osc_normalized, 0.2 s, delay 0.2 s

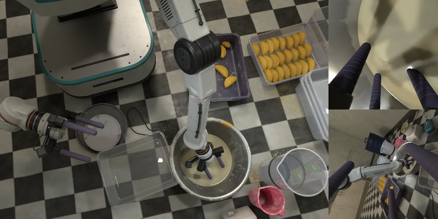R 540 -50 457, 53 83 -17, 77 -56 -31, 116. L 736 351 41, 58 26 -77, -71 -30 -64, 72. Camera 704 123 1193, -25 8 -96, 28 96 0

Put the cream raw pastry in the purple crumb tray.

[0.000, 0.000, 0.000, 0.000, 0.000, 0.000, -1.00, 0.000, 0.001, 0.002, 0.003, 0.005, -0.001, 0.44]
